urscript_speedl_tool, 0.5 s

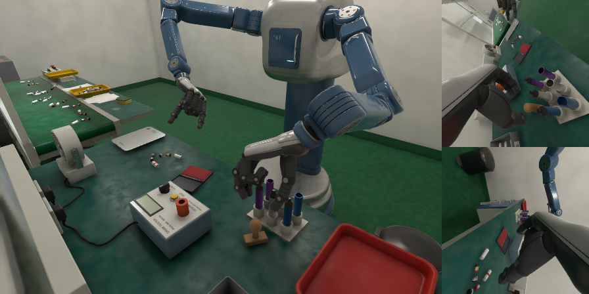R -169 419 988, -34 70 -63, 87 -2 -50, 90, tips 21 -10 177, 22 142 178, 9 61 105, -14 57 94, -31 56 85. L 81 429 505, -22 94 -26, 76 1 -64, 63, tips 22 -24 176, 34 -108 178, 9 -108 178, -14 -57 93, -30 -55 84. Camera 564, -2 48 88, 100 5 0

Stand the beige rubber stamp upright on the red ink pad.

speedl(in_tool([0.001, -0.008, -0.002, 0.00, 0.00, 0.00]), a=5) # right
rq_move(87) # right
set_thumb([0.000, 0.000, 0.000]) # right
set_index([0.000, 0.000, 0.000]) # right
set_middle([0.000, 0.000, 0.000]) # right
set_ring([0.000, 0.000, 0.000]) # right
set_little([0.000, 0.000, 0.000]) # right
speedl(in_tool([0.000, -0.001, 0.000, 0.00, 0.00, 0.00]), a=5) # left
rq_move(131) # left
set_thumb([0.000, 0.000, 0.000]) # left
set_index([-0.002, 0.000, 0.000]) # left
set_middle([0.000, 0.000, 0.000]) # left
set_ring([0.000, 0.000, 0.000]) # left
set_little([0.000, -0.002, 0.001]) # left
